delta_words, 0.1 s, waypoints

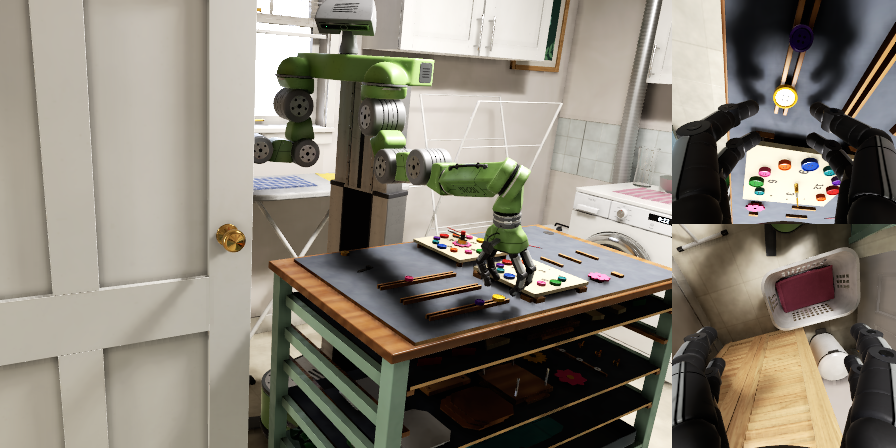R -515 441 1806, 0 100 0, 29 0 -96, 126, tips 18 -74 147, 18 74 147, -18 74 147, -18 -74 147. L 418 463 1219, 14 98 13, -68 0 74, 50, tips 18 33 147, 18 -33 147, -18 -33 146, -18 33 146. Base. Camera 522, 2 27 96, 100 -6 0

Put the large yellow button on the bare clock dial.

R away 1 tipaway 0t500500500i500500500m500500500r500500500 L right 1 away 1 tipnear 1 cw 1 open 1t500500499i500499500m500500500r500501500 B500500500
